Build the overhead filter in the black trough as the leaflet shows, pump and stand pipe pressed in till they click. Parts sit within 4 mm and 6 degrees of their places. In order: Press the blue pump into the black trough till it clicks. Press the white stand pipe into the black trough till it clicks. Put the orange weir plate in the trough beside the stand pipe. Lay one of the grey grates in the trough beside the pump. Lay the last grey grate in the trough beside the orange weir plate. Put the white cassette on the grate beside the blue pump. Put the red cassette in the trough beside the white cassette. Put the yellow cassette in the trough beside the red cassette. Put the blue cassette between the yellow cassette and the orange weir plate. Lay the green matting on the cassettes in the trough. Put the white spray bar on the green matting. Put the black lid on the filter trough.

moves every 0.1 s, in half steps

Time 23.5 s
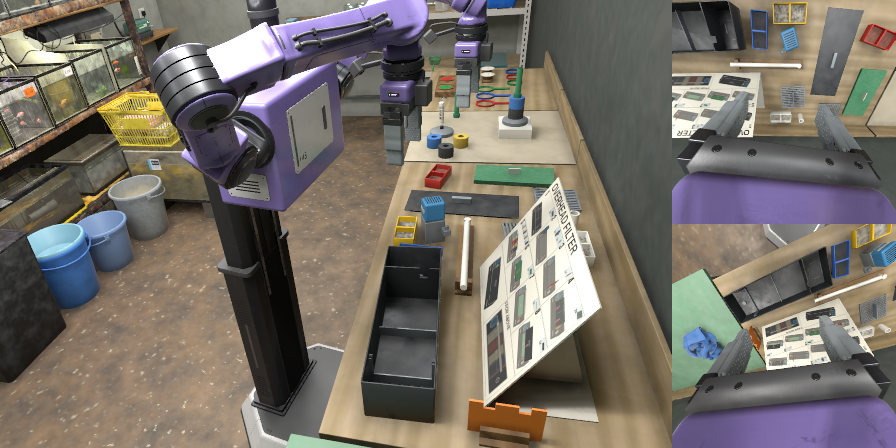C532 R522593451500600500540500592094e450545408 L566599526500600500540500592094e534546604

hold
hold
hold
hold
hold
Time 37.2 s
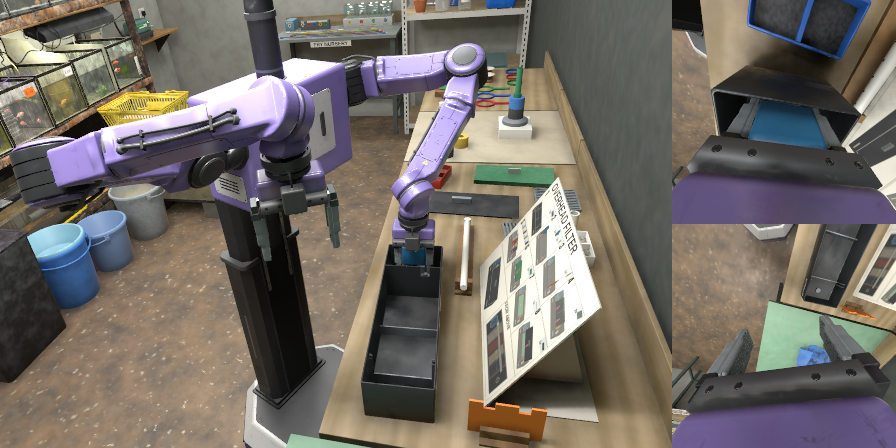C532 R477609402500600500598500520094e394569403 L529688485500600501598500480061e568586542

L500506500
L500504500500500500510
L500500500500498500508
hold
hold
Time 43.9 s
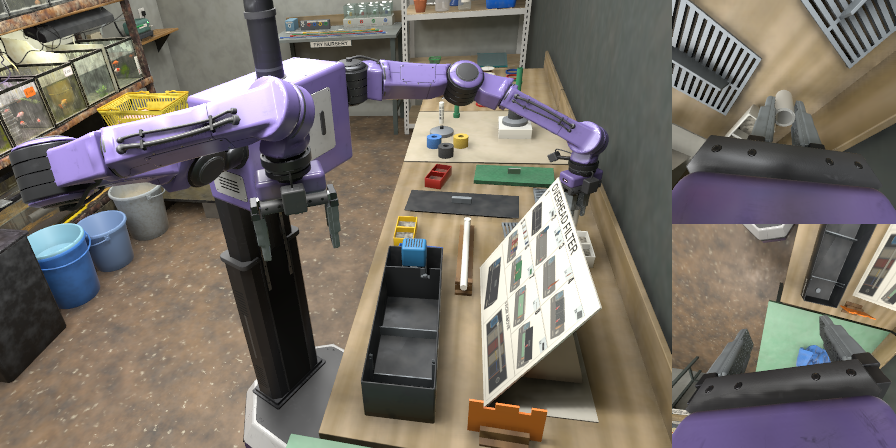C532 R477609402500600500598500520094e394568403 L641686532500600501595499533026e571601564

L443410484498494501500
L413420476500490500500
L392434466501488502500
L384442460501488502500e481452566
L382450455501488504500e482466551
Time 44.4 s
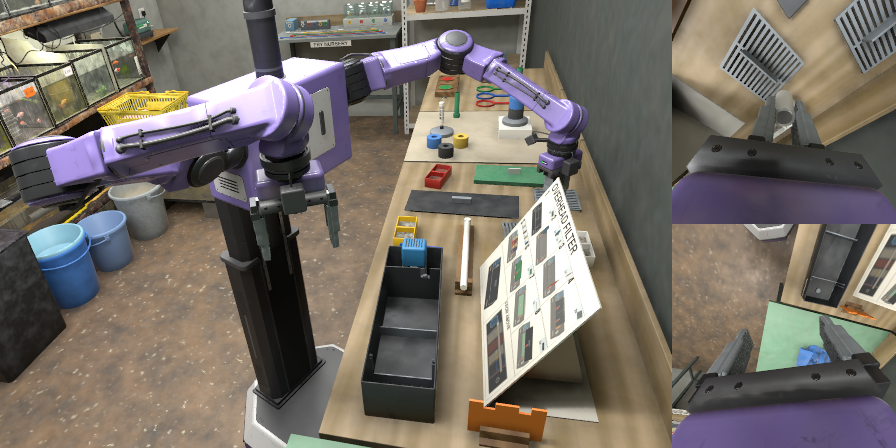C532 R477609402500600500598500520094e394568403 L622670525501600500592499540026e568585581

L383454450501486502500
L384458443501486502500
L387462438499484503500
L389466431499486503500e499474490
L392470428501486502500e502472476
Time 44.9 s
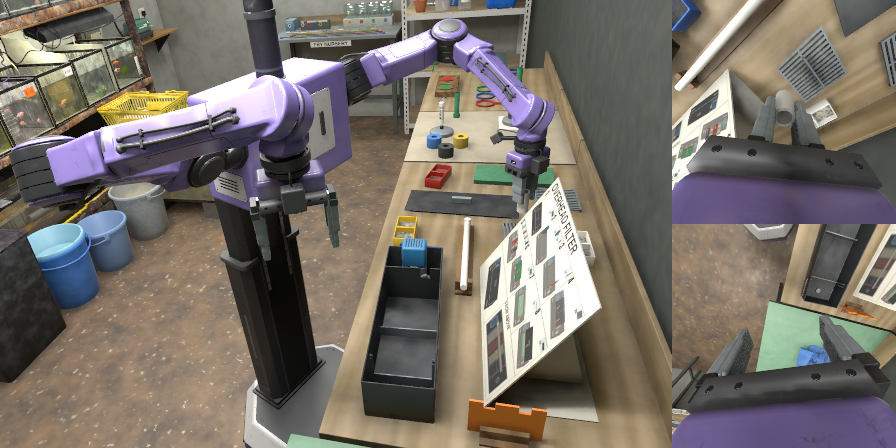C532 R477609402500600500598500520094e394568403 L598661512501600500587499549026e566579586

L394474423501486502500e506470458
L397478418501484502500e507466442
L400484410501484502500e507466430
L403488407501484502500e505468413
L410492401498486501500e503472406
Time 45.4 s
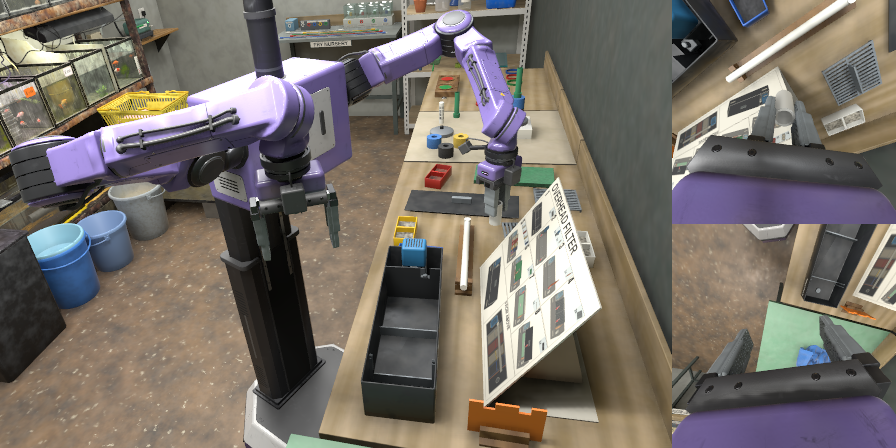C532 R477609402500600500598500520094e394568403 L576657493500600501581499559026e567572573

L413496399498486501500e497476397
L420502395498486501500e491480391
L424506393498486501500e485488386
L433516394498486501500e482500390
L443526404498488501500e480512397
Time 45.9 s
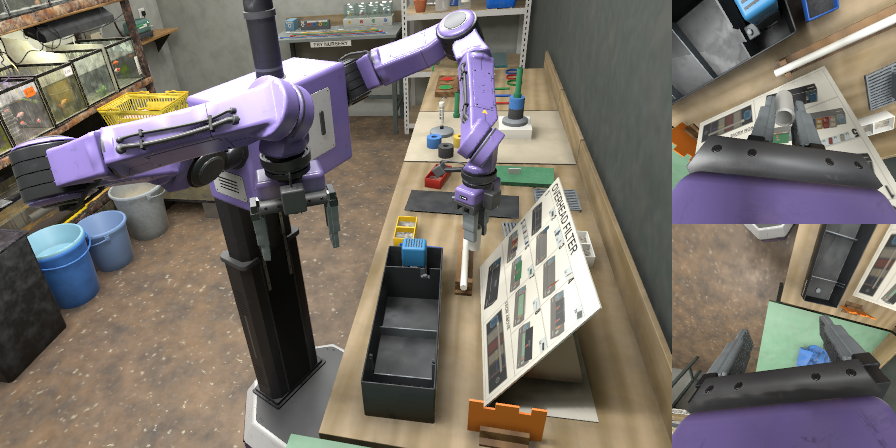C532 R477609402500600500598500520094e394568403 L560659471500600501574499567026e566568549

L461534431e486520424
L480534462498496501500e493520456
L495524487e498512482
L501512497e500506494
Le501504497
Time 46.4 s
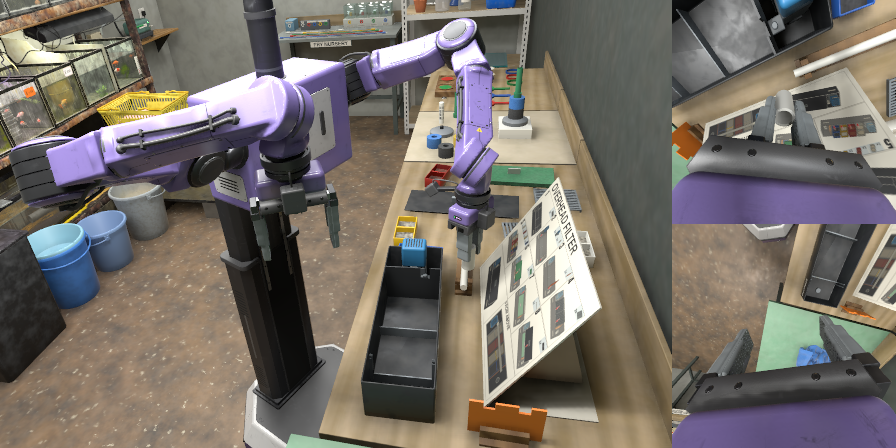C532 R477609402500600500598500520094e394568403 L556664464500600500572500569026e564571538

hold
hold
B500500499
B503500491
B508500476
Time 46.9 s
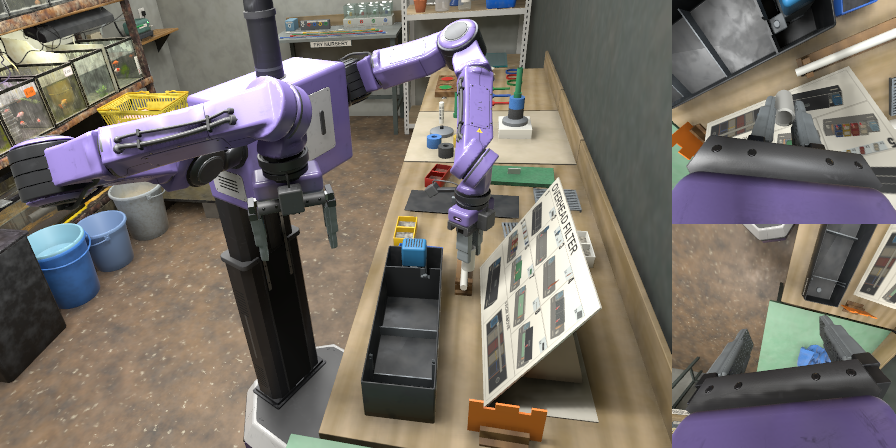C532 R475608402500600500598500518094e393568403 L555664462500600500573500568026e564571537

R499500498 L499500498 B513500458
L498502494502500499500 B518499444
B521499434
R496502495 B522499431
B522499432
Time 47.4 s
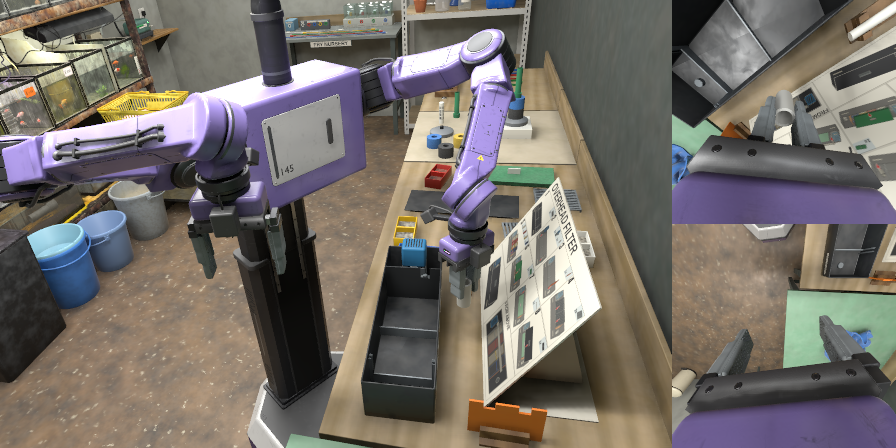C532 R454609390500600500600500496094e376568410 L546664432500600501586500551026e571571506

R498498505 L499498503 B520499437
B517499447
B512499462
R501498502 L501498502 B507500480
R503498503 L503498503 B502500490
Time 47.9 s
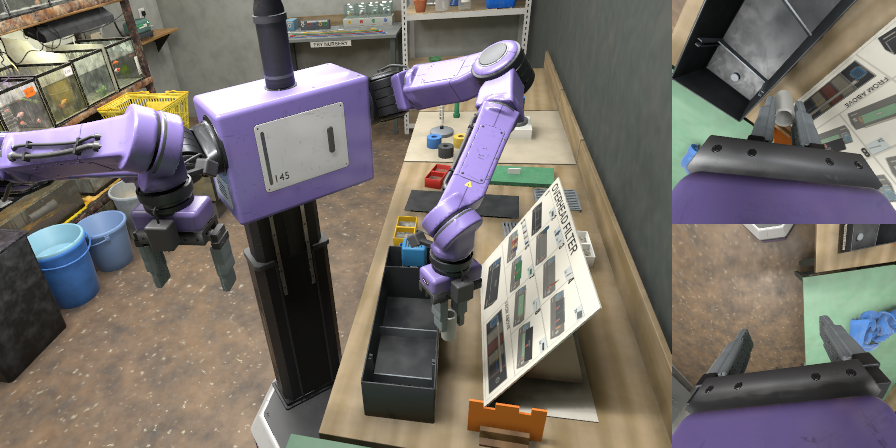C532 R439609386500600500598500482094e363569419 L536664413500600501593499537026e571571480

L505498507 B500500483
L502500506 B500500464
B500500447
R492502496 L492500494 B500500440
B500500442
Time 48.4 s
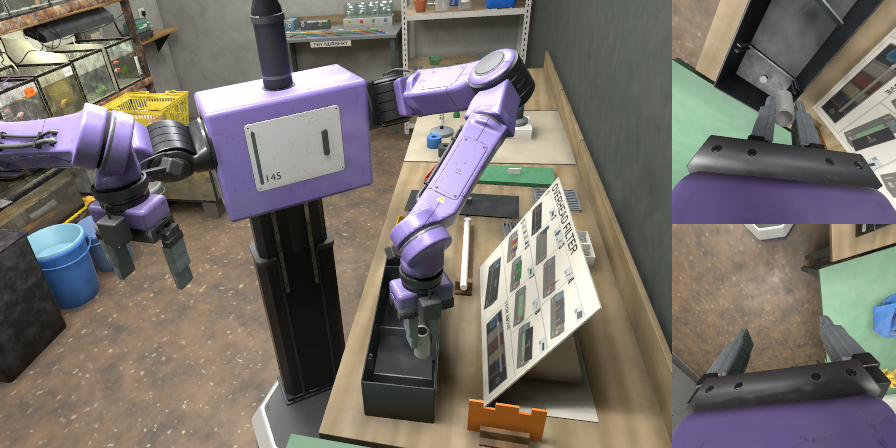C532 R420609391500600500594500466094e352568432 L519664403500600501597500522026e566571465

B500500452
B500500468
L508500504 B500500487
R508500499 L507500502
hold
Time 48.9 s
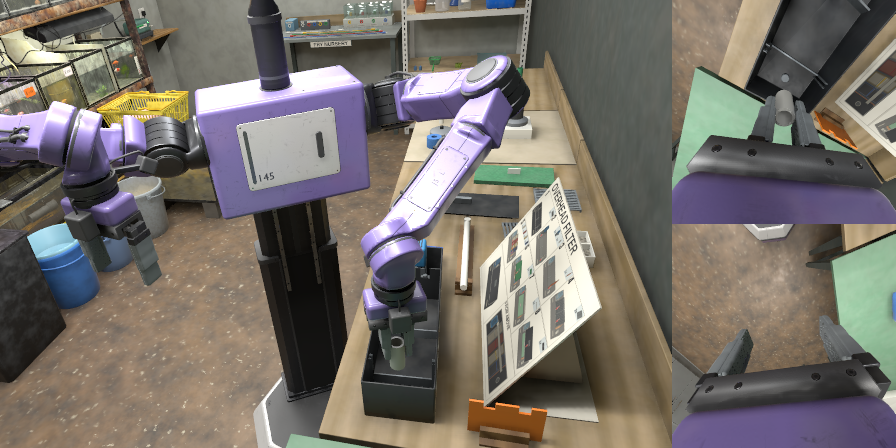C532 R411609394500600500591500459094e344569444 L511664398500600500599500514026e561571454

R501500497 L502500499
hold
hold
hold
hold
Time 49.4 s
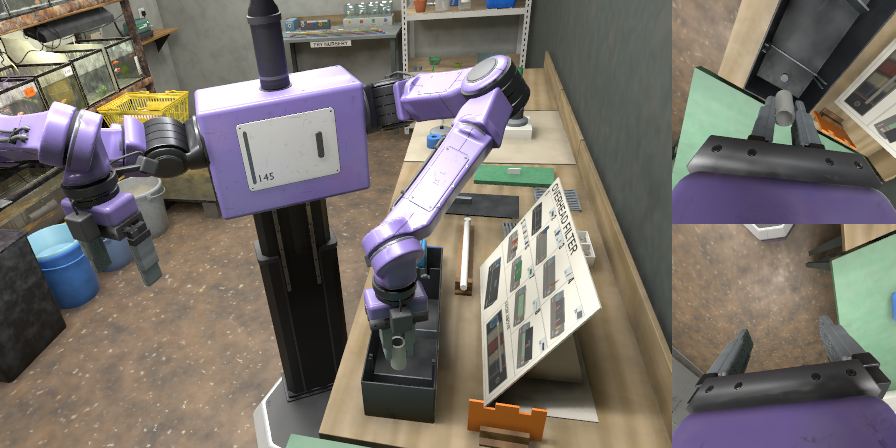C532 R411608394500600500591500459094e344568443 L511664398500600500599500515026e561571454

hold
hold
hold
hold
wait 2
L500514500499500498500
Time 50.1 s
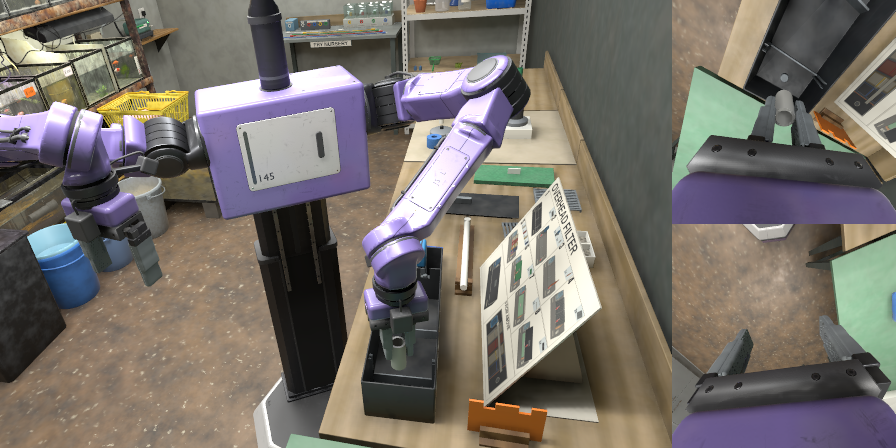C532 R411609394500600500591500459094e344568443 L511664398500600500599500515026e561571454

L498532501498500494500
L496552501499500490500
L496564501497500486500
L495570504497500484500e462526471
L496570506496500482500e460528472
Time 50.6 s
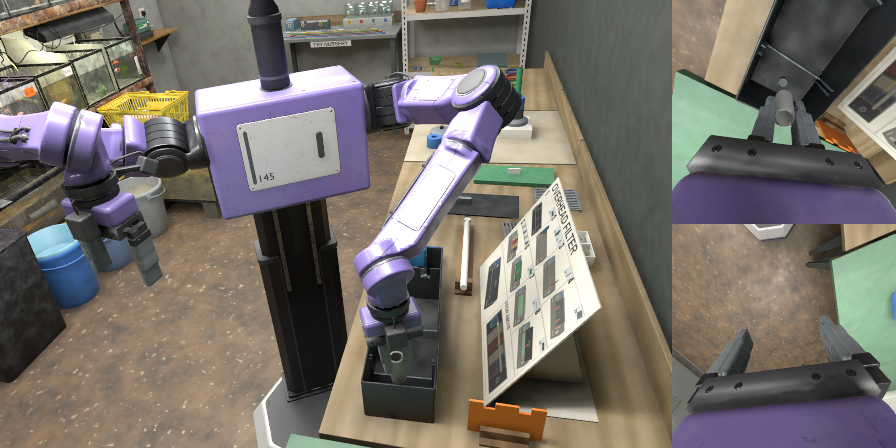C532 R411609394500600500591500459094e344568443 L511675399508600499599492515026e555574450

L496562506496500482500e462524475
L496552506497500486500e465522479
L497542503497500491500e476520485
L498536501
L500528500
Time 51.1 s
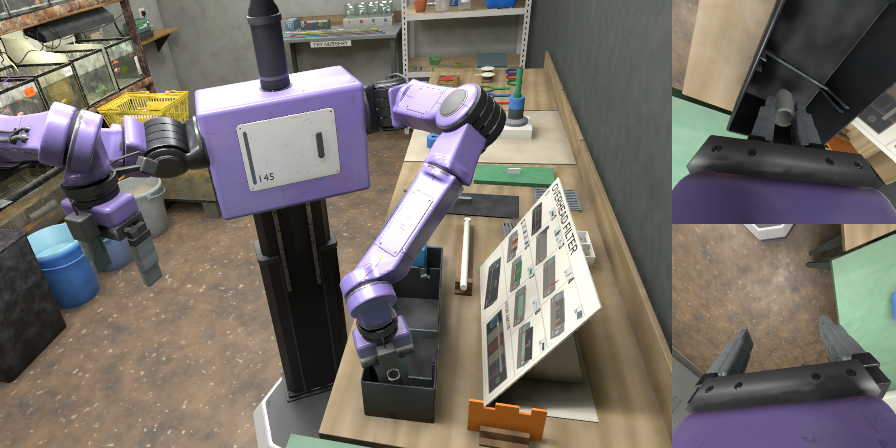C532 R411609394500600500591500459094e344568443 L510686399517598497597483515026e549579445

L502520499
L504512499
L506508500501500502500
L506508500503500508500
L508508499503500516500
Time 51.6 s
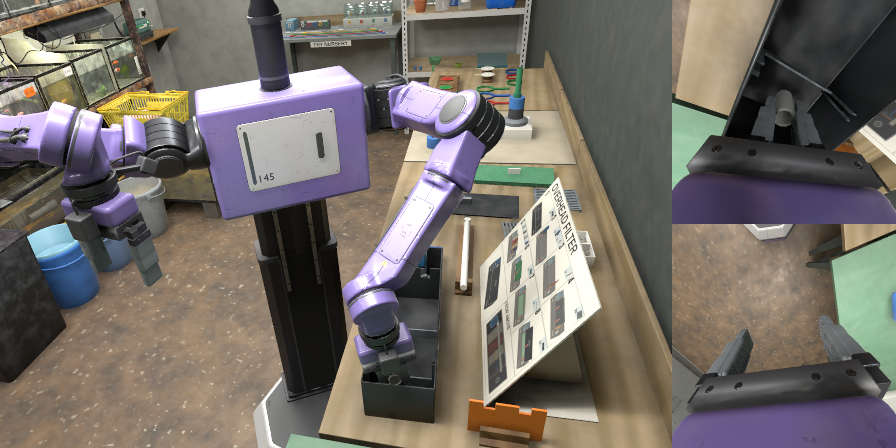C532 R411609394500600500591500459094e344568443 L510689399516599498598485515026e549582445

L508508497504500524500
L508508497505500526500
L504512499503500520500
L500518500
L498522501
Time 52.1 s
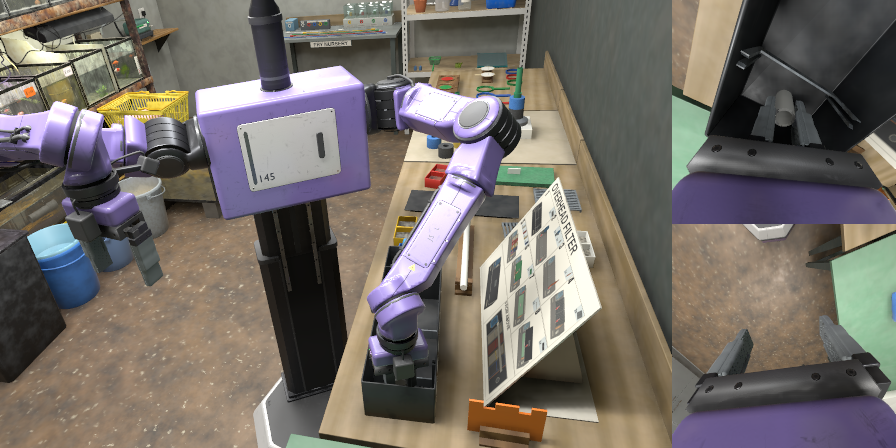C532 R411608394500600500591500459094e344568443 L512691399500600501599500515026e557586448

L498530501
Le502524499
hold
hold
hold
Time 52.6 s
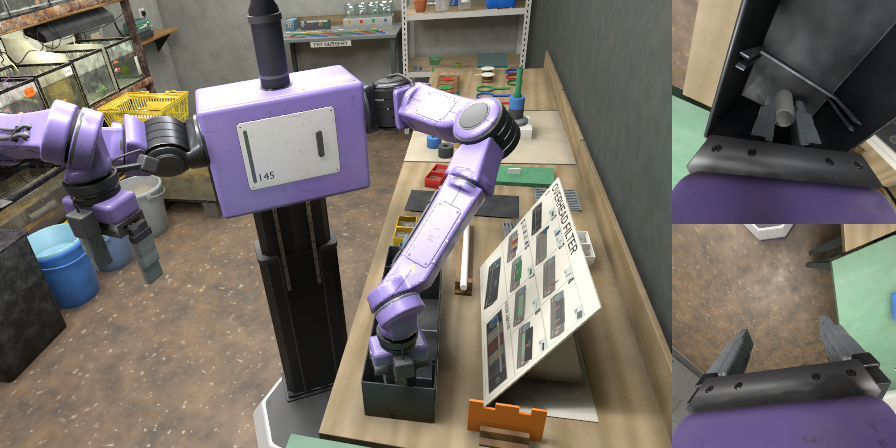C532 R411608395500600499591500459094e344568443 L512692399500600500599500515026e557587448

L498528501
hold
hold
L498518501
L498508501
L498496501
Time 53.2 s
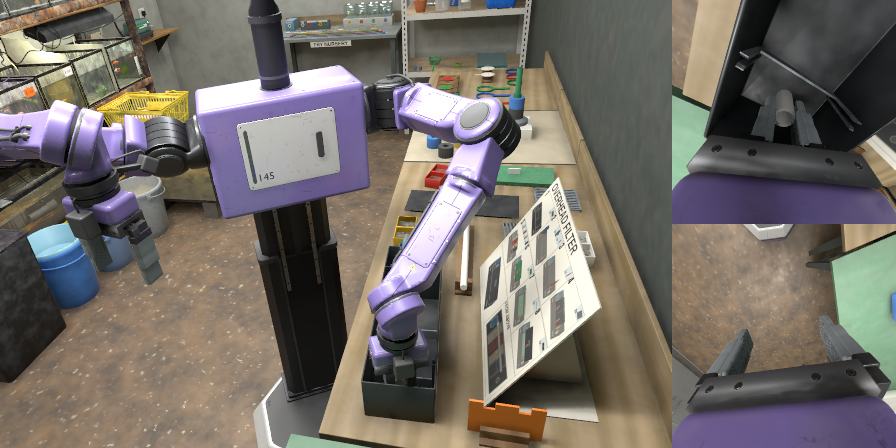C532 R411608395500600500591500459094e344568443 L512692399500600499599500515026e557587448

L498488501
L498486501
hold
hold
hold
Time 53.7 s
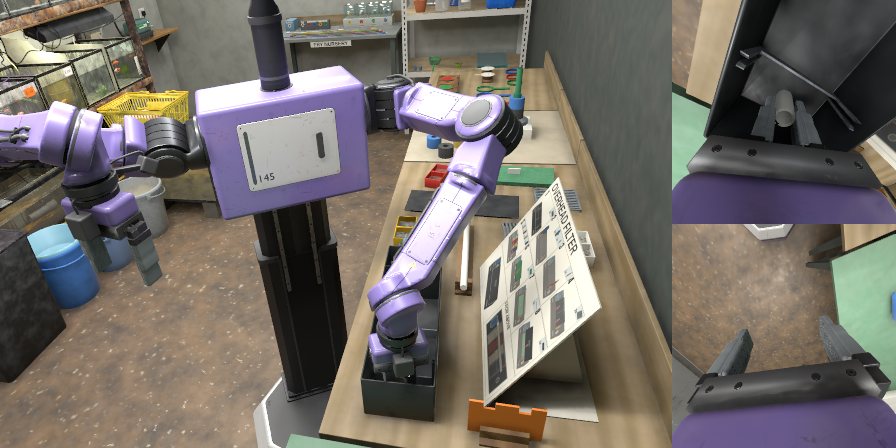C532 R411608394500600500591500459094e344568443 L511690399500600499599500515026e558585449

hold
L500500500
L500504500
L500506500
L500506500
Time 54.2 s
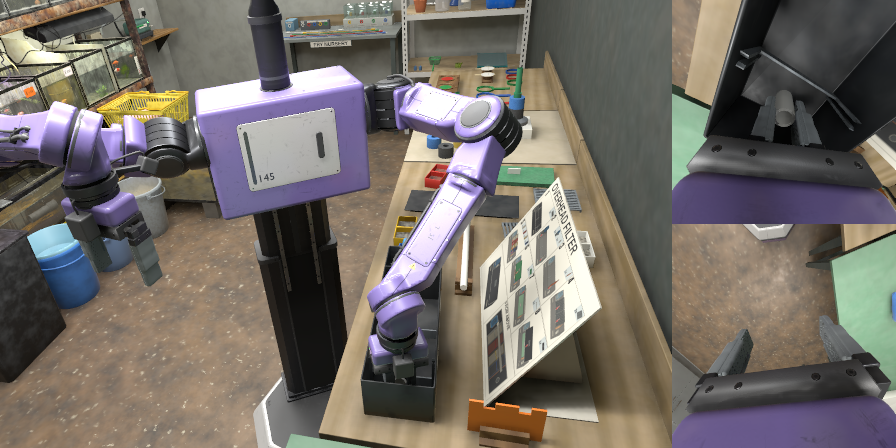C532 R411608394500600500591500459094e344568443 L511691399500600500599500515026e557586449

L500504500
L500502500500500500510
L500500500500500500507
hold
hold
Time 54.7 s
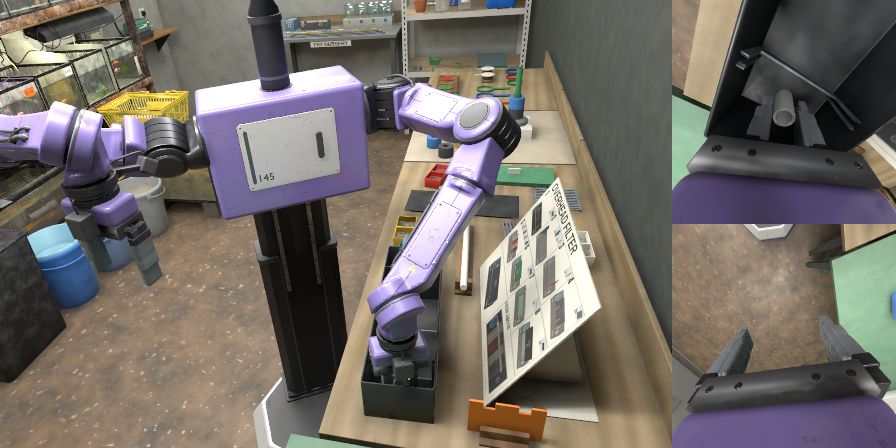C532 R411608394500600500591500459094e344568443 L511692399500600501599500515033e557586448

L501498502
L501488502
L500472500
L500452500
L500432500e514460514
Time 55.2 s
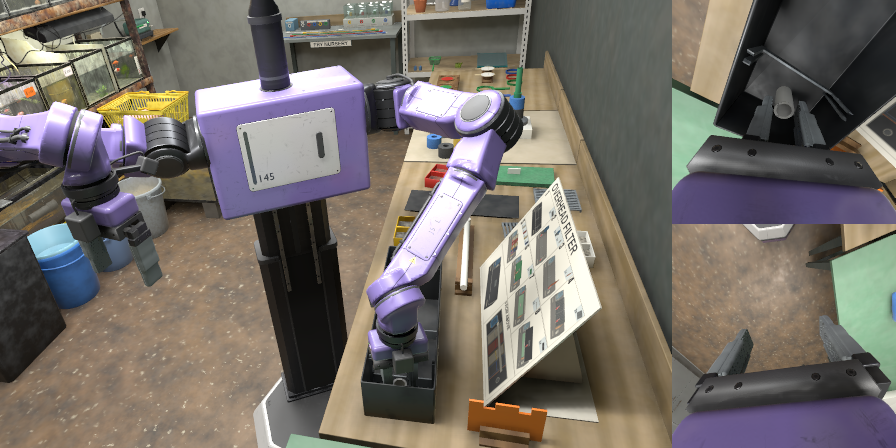C532 R411609394500600500591500459094e344568443 L511686399500600500599500515033e558584449

L502406499e518448521
L506390498500496500500e520440527
L522404490500482500500e520448527
L538434482500468500500
L553470475500458500500
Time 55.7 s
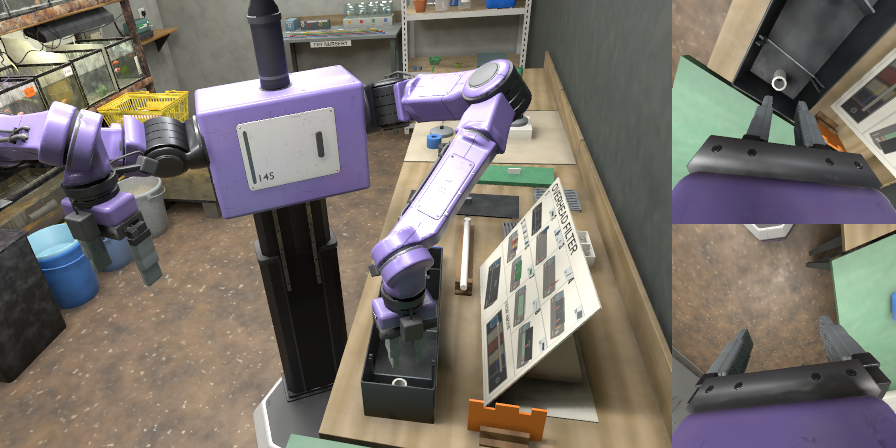C532 R411608394500600500591500459094e344568443 L516667397500600500596500526033e562573454

L560490470500454500500
L561500470500452500500
L561504470500452500500e510508505
L560504470500452500500
L560504472500452500500
